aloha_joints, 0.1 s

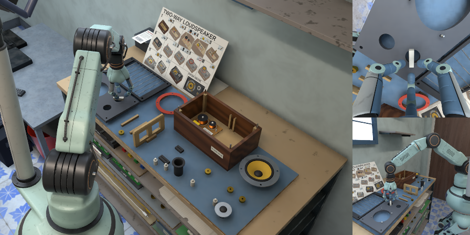R joints -43 48 75 -6 51 35, 431 420 69, 0 0 -100, 98 19 0, 30, tips 0 -23 147, 20 11 146, -20 11 146. Torso joints 288. Base. Camera -233 -644 1115, 49 52 -70, 73 -68 0
[-0.751, 0.844, 1.310, -0.102, 0.899, 0.616, 0.21, 0.000, -0.023, 0.147, 0.020, 0.011, 0.146, -0.020, 0.011, 0.146, 0.288, 0.000, 0.000, 0.000]

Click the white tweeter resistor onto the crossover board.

[-0.753, 0.850, 1.310, -0.109, 0.893, 0.622, 0.21, 0.000, -0.023, 0.147, 0.020, 0.011, 0.147, -0.020, 0.012, 0.146, 0.288, 0.000, 0.000, 0.000]
